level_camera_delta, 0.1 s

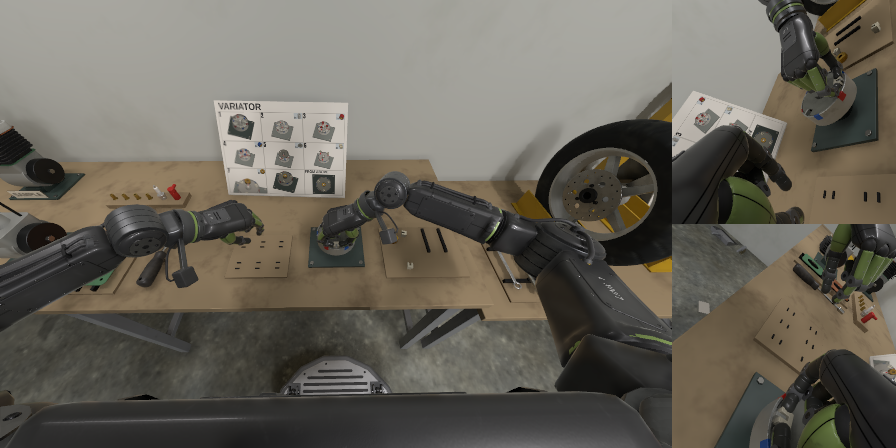R 0 507 329, -7 100 1, -100 -7 -3, 3, tips 18 33 106, 18 58 108, 6 45 63, -10 43 56, -22 42 51. L -202 443 315, 8 95 30, -80 24 -56, 8, tips 15 -31 124, 15 -63 125, 6 -44 74, -10 -40 66, -21 -39 60. Base. Head -1 51. Camera 1353, 0 78 62, 100 0 0

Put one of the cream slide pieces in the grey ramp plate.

R500501500500500500497t500503499i501493496m500499501r500499500l500500500 L500500500500500500501t500500500i500499501m500500500r500500500l500500500 B500500500
